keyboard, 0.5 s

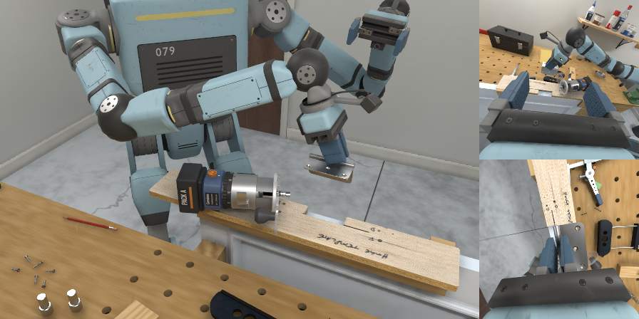R 185 412 665, 37 91 -19, -46 0 -89, 10. L 298 260 903, -49 14 -86, -87 -10 48, 94. Camera 1574, 0 54 84, 100 0 0

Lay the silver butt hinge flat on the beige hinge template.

R> d80 f66 s9 q2 x9
